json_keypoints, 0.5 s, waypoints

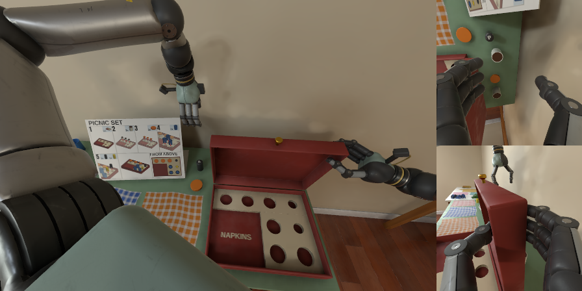R 591 -98 304, -9 99 5, 99 8 15, 34, tips 0 -25 144, 23 27 146, 0 26 146, -23 26 146. L 512 383 333, 22 3 -97, 90 39 22, 78, tips 0 50 145, 23 -46 147, 0 -46 147, -23 -46 147. Base. Head 32 46. Camera 124 43 682, 59 36 -72, 52 -85 0
{"right": {"points": [601.2, -217.2, 298.2, 564.1, -100.0, 300.2, 617.1, -95.7, 308.4], "thumb": [0.0, -25.0, 143.7], "index": [23.0, 26.7, 146.1], "middle": [0.0, 26.4, 146.4], "ring": [-23.0, 26.4, 146.1]}, "left": {"points": [484.9, 380.0, 450.3, 555.5, 402.2, 344.0, 467.8, 364.2, 322.8], "thumb": [0.0, 49.6, 145.4], "index": [23.0, -46.0, 146.5], "middle": [0.0, -46.0, 146.5], "ring": [-23.0, -46.0, 146.5]}, "base": [0.0, 0.0, 0.000], "head": [0.551, 0.799]}

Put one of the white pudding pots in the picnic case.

{"right": {"points": [557.1, -238.9, 280.2, 524.1, -121.8, 287.5, 564.2, -119.2, 302.1], "thumb": [0.0, -20.0, 143.7], "index": [23.0, 20.6, 146.1], "middle": [0.0, 20.5, 146.3], "ring": [-23.0, 21.4, 146.1]}, "left": {"points": [516.0, 358.5, 389.0, 567.0, 387.6, 274.2, 492.3, 330.6, 265.4], "thumb": [0.0, 47.1, 145.1], "index": [23.0, -44.6, 146.5], "middle": [0.0, -44.7, 146.5], "ring": [-23.0, -44.7, 146.5]}, "base": [0.2, 0.0, 0.000], "head": [0.548, 0.798]}
